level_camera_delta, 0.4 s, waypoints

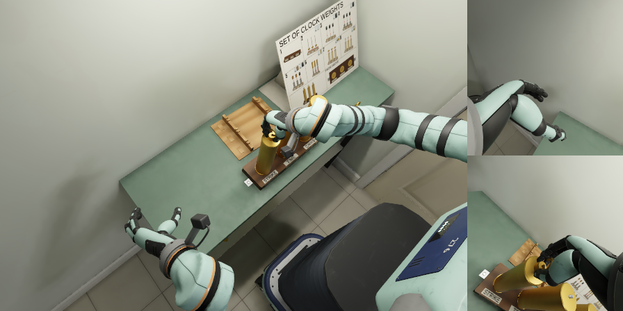R 115 620 378, 0 100 0, -59 0 81, 11, tips 12 27 104, 20 50 105, 6 52 105. L -143 545 146, -7 64 77, 100 0 9, 66, tips 13 0 105, 20 -79 106, 5 -79 105. Base. Camera 866, 2 89 46, 100 -2 0

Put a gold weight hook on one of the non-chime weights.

R501500501500503500505t500497500i500503501m500503500 L501500500500500500499t500500500i500500500m500500500 B500500500
